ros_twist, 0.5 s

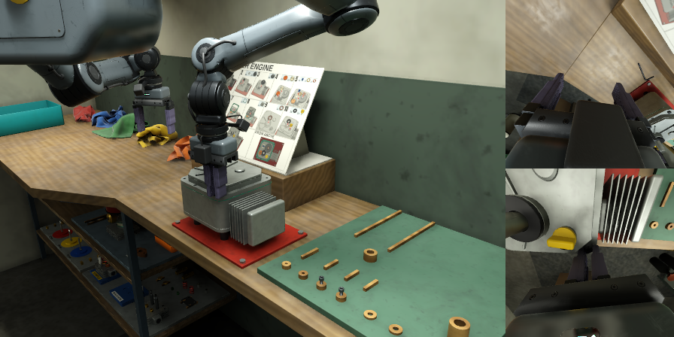R 298 -101 145, 0 0 -100, -26 -97 0, 13. L 590 230 193, 0 0 -100, 0 -100 0, 94. Base. Camera -512 -499 521, 88 34 -34, 34 -94 -4

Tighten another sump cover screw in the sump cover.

right_twist: {linear: {x: 0.007, y: -0.018, z: 0.001}, angular: {x: 0.00, y: 0.00, z: 2.06}}
right_gripper: {position: 0.007}
left_twist: {linear: {x: 0.000, y: 0.000, z: 0.000}, angular: {x: 0.00, y: 0.00, z: 0.00}}
left_gripper: {position: 0.094}
cmd_vel: {linear: {x: 0.000, y: 0.000}, angular: {z: 0.000}}
